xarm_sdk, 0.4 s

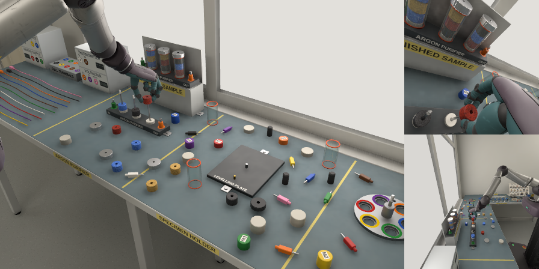R 619 156 118, 0 0 -100, 97 -22 0, 22, tips 15 27 124, 24 64 126, 6 66 125, -10 42 56, -22 42 51. Base. Camera 103 -806 665, 51 66 -55, 78 -63 -4
arm.set_servo_cartesian([618.8, 155.6, 117.6, -179.9, -0.1, 77.1])
arm.set_gripper_position(197)
arm.move_thumb(15.2, 27.3, 124.2)
arm.move_index(24.4, 63.6, 125.5)
arm.move_middle(6.3, 65.7, 124.9)
arm.move_ring(-10.1, 42.1, 56.1)
arm.move_little(-21.9, 41.7, 51.2)
base.move(0.0, 0.0, 0.0)

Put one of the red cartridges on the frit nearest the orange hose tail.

arm.set_servo_cartesian([619.1, 155.2, 98.5, -179.9, -0.1, 77.1])
arm.set_gripper_position(67)
arm.move_thumb(17.2, 42.0, 120.6)
arm.move_index(22.6, 55.5, 123.2)
arm.move_middle(5.8, 59.7, 122.5)
arm.move_ring(-10.5, 41.6, 56.6)
arm.move_little(-21.4, 41.3, 51.5)
base.move(-0.1, -0.2, 0.0)
